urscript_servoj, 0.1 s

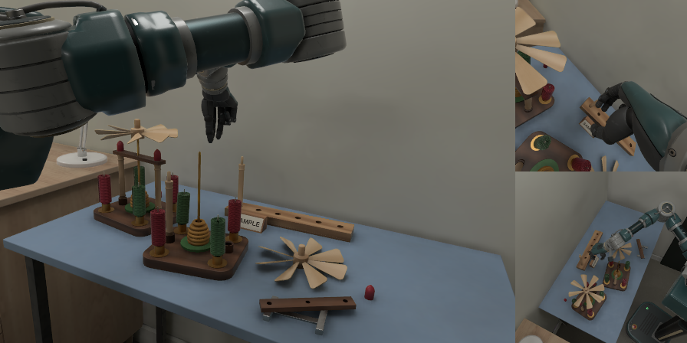R joints 106 23 -103 100 73 -56 56, 562 86 1064, 1 1 -100, 87 50 1, 32, tips 14 23 124, 24 70 125, 6 70 125, -10 40 66, -21 39 60. Torso joints 721. Base. Camera -104 -580 1248, 76 59 -28, 62 -78 6
servoj([1.8482, 0.4004, -1.8006, 1.7448, 1.2678, -0.9752, 0.9794])
rq_move(170)
set_thumb([0.014, 0.023, 0.124])
set_index([0.024, 0.070, 0.125])
set_middle([0.006, 0.070, 0.125])
set_ring([-0.010, 0.040, 0.066])
set_little([-0.021, 0.039, 0.060])
set_torso([0.721])
set_base([0.000, 0.000, 0.0000])

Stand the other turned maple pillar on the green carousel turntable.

servoj([1.8109, 0.3238, -1.7970, 1.5109, 1.3520, -0.9336, 0.8003])
rq_move(169)
set_thumb([0.015, 0.023, 0.124])
set_index([0.023, 0.071, 0.125])
set_base([0.000, 0.000, 0.0003])
